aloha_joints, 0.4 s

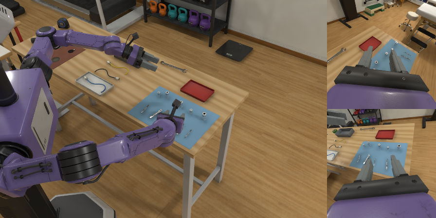R joints 122 18 42 89 42 -23 89, 603 51 175, 30 82 -49, 92 -38 -6, 52. L joints 119 98 61 126 50 38 21, 555 357 209, 88 -21 -44, -23 -97 -1, 49. Torso joints 692. Camera 490 -774 1030, 6 71 -70, 99 -11 -3
[2.082, 1.704, 1.070, 2.196, 0.874, 0.655, 0.360, 0.52, 2.123, 0.323, 0.728, 1.552, 0.729, -0.403, 1.546, 0.55, 0.692]

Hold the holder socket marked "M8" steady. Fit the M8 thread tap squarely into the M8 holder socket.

[1.969, 1.383, 0.925, 1.965, 0.717, 0.620, 0.684, 0.47, 2.062, -0.183, 0.491, 1.214, 0.776, -0.359, 1.889, 0.55, 0.692]
